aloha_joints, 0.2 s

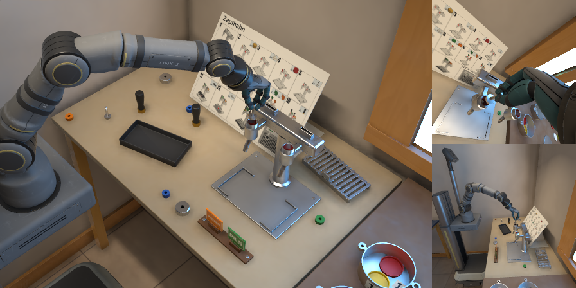R joints 34 30 5 76 9 38 -18, 563 -263 307, 0 0 -100, 95 -32 0, 0, tips 13 32 105, 20 44 106, 6 44 106. Torso joints 577. Base. Camera -179 -879 1198, 48 48 -73, 72 -70 1
[0.601, 0.521, 0.079, 1.331, 0.157, 0.667, -0.316, 0.00, 0.013, 0.032, 0.105, 0.020, 0.044, 0.106, 0.006, 0.044, 0.106, 0.577, 0.000, 0.000, 0.000]

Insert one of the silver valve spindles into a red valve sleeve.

[0.602, 0.527, 0.080, 1.334, 0.159, 0.658, -0.319, 0.00, 0.013, 0.037, 0.103, 0.019, 0.041, 0.104, 0.005, 0.042, 0.104, 0.577, 0.000, 0.000, 0.000]
